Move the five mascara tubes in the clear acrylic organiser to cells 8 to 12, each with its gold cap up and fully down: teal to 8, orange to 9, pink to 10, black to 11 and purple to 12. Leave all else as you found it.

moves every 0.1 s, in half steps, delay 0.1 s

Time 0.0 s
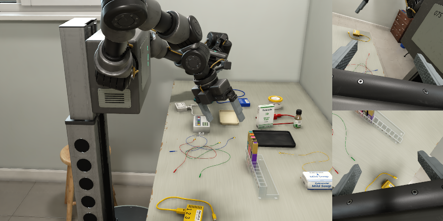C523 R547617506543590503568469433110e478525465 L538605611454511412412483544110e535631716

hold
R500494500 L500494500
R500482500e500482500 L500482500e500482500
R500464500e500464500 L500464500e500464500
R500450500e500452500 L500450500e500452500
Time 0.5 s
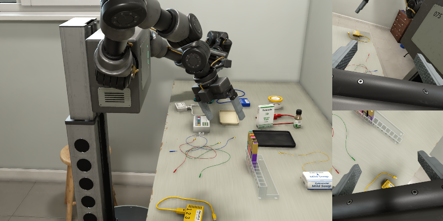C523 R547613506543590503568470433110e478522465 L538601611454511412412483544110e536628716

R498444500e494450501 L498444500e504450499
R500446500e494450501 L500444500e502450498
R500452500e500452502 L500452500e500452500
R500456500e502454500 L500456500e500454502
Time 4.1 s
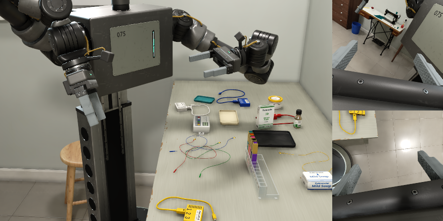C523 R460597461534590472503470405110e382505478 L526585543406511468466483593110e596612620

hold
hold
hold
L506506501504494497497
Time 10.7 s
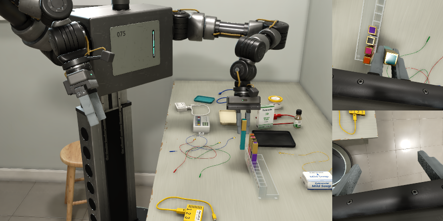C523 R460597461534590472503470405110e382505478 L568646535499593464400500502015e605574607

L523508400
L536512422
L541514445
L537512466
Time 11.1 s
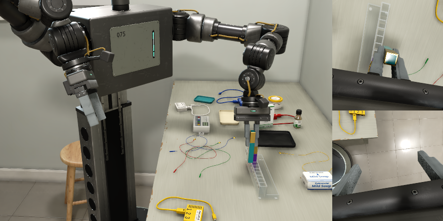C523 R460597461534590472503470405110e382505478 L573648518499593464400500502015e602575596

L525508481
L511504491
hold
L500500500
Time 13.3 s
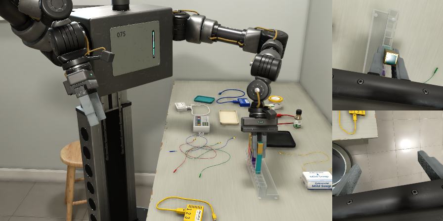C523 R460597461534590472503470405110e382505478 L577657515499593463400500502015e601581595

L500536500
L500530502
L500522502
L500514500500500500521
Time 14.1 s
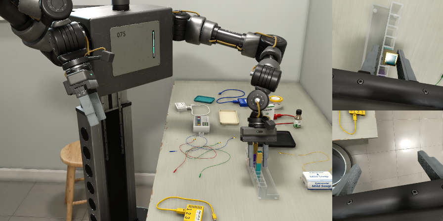C523 R460597461534590472503470405110e382505478 L577664515499593463400500502036e600586596

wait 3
L500486502504500501500
L500468502508500499500
L499438506514500500500
L498420516518500500500e498430471
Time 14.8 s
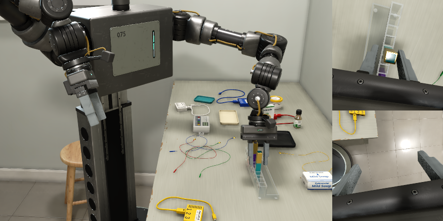C523 R460597461534590472503470405110e382505478 L577660516500594467400500502036e600581593

L499426542520500501500e503418488
L501446571520500499500e511414511
L504474595520500499500e514420532
L503490607520500501500e511436538
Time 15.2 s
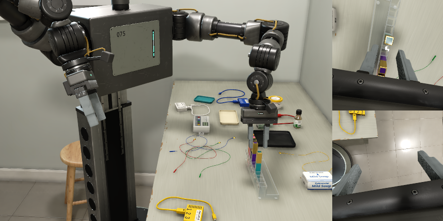C523 R459597461534590472503470405110e382505477 L577647525500598479400501502036e601565594

L501500601522500501500e508454531
L501502587522500501500e505458525
L501502559518500500500e499464508
L499500538514500500500e496476498
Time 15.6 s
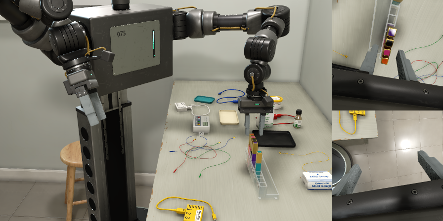C523 R460597461534590472503470405110e382505478 L577647543500600492400500502036e603556600

L500498518e497484496
hold
hold
hold
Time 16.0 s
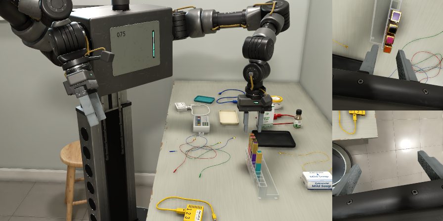C523 R460597461534590472503470405110e382505478 L577647547500600497400500502036e602554599

hold
L498508500
L498518500500500500492
L500536502
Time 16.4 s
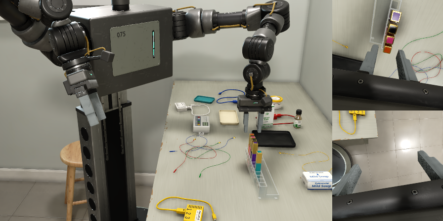C523 R460597461534590472503470405110e382505478 L577648547500600497400500502036e602556599

L502550502
L500560502
L500558500
L500550500
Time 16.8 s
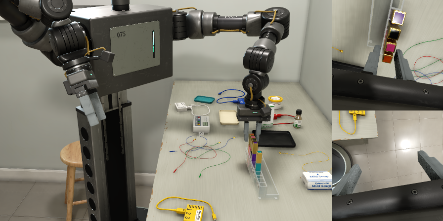C523 R460597461534590472503470405110e382505478 L577659547500600497400500502028e602563597

L500540502
L500526500
L500516500
hold
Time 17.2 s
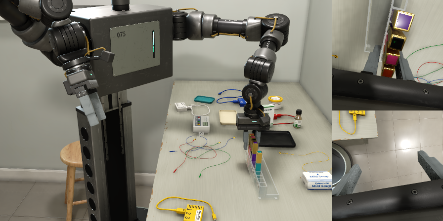C523 R460597461534590472503470405110e382505478 L577665547500600497400500502028e602568597

hold
hold
L500500500500500500472
hold
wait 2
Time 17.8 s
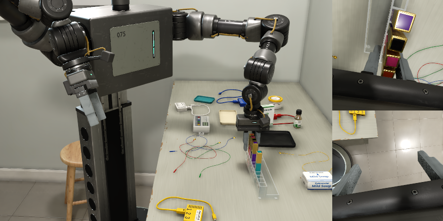C523 R460597461534590472503470405110e382505478 L577666547500600497400500502016e602568597

hold
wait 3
L500484500
L500464500
L500438500
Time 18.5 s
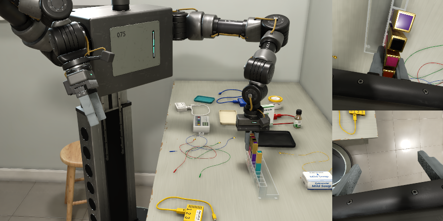C523 R460597461534590472503470405110e382505478 L577664547500600497400500502016e602566597

L496424499e499440506
L488430502e498446504
L476446499
L461472493
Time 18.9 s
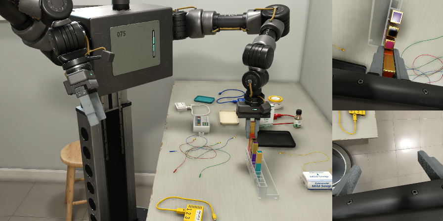C523 R460597461534590472503470405110e382505478 L576651547500600496400500502016e602556598

L453486476
L463498441
L479500409
L492500386
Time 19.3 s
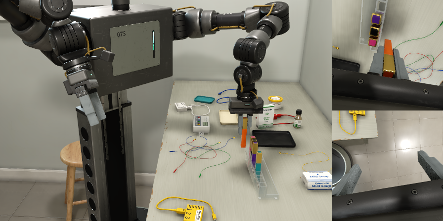C523 R460597461534590472503469405110e382505478 L568648540500600497400500502016e597556587

L497500381
L504500390
L512504405498500500500
L529510433
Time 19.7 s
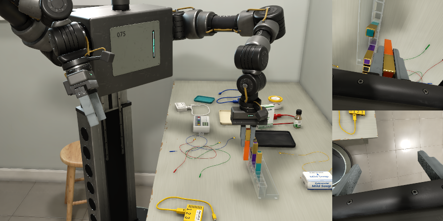C523 R460597461534590472503470405110e382505478 L568648517500600497400500502016e587557571

L545518463
L546516486
L532512498
L518506502
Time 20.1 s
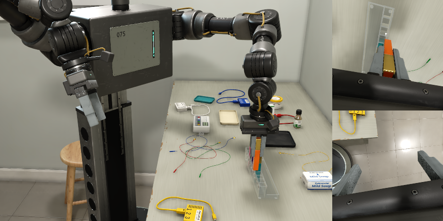C523 R460597461534590472503470405110e382505478 L575651510500600497400500502016e586559568

L506502501
hold
hold
hold
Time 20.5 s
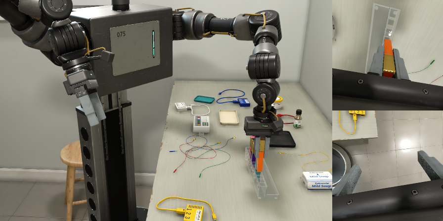C523 R460597461534590472503470405110e382505478 L576651510500600497400500502016e586560568

L500502500
L498504500
L498508500
L498510500
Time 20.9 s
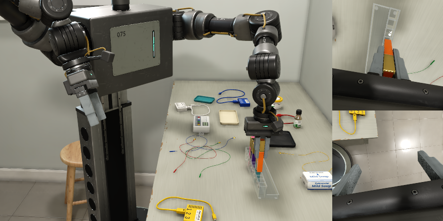C523 R460597461534590472503470405110e382505478 L576652510500600497400500502016e586560568

L500512502
L500512502
L500512502
L500512500
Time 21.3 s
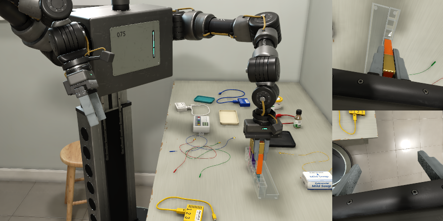C523 R460597461534590472503470405110e382505478 L576654510500600497400500502016e586562568

L500508500
L500504500
hold
hold
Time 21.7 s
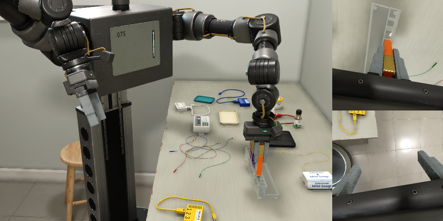C523 R460597461534590472503470405110e382505478 L576656510500600497400500502016e586563568

hold
L500506500
L500514500e497500496
L500526500e493510493
L500534500
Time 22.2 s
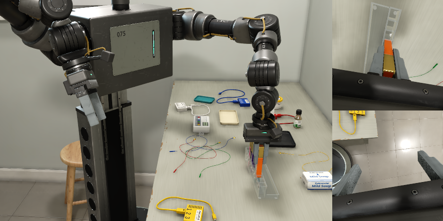C523 R460597461534590472503470405110e382505477 L576658510500600497400500502016e585563567

L500538502
L502532500
L500522500
L500514500500500500521
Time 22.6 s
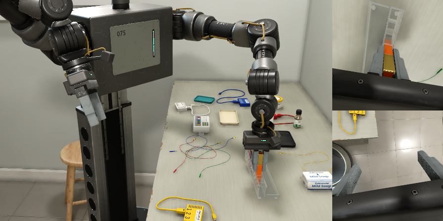C523 R460597461534590472503470405110e382505477 L576665510500600497400500502016e585568566

hold
hold
hold
hold
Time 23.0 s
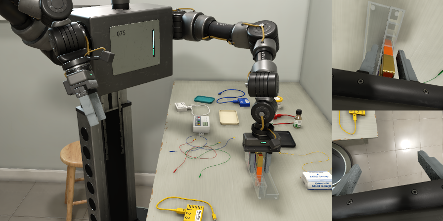C523 R460597461534590472503470405110e382505477 L576666510500600497400500502037e585568566

hold
L500488500
L500472502
L500446502
L501428506
L499424520
